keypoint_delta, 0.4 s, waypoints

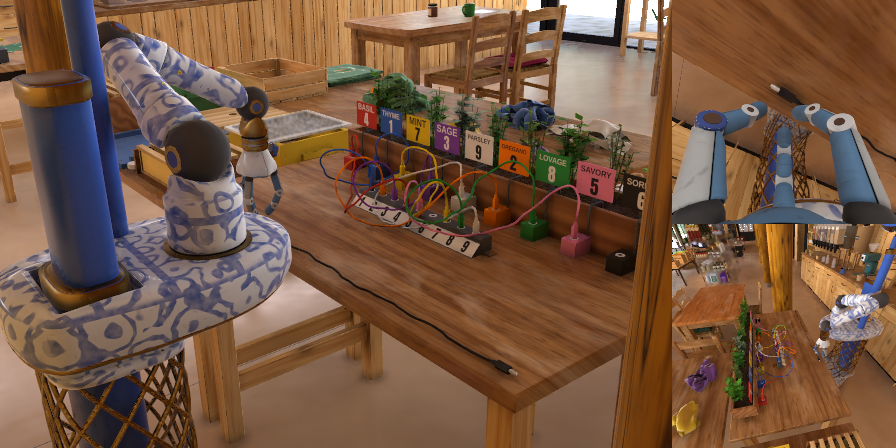R -203 624 1629, -2 100 3, 62 3 -78, 30, tips 0 -30 146, 17 10 147, -17 10 147. Base. Camera 1505, -2 38 93, 100 4 0

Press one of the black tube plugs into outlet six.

R510540504505500500497500505t500500500i499500500m501500500 B500500500
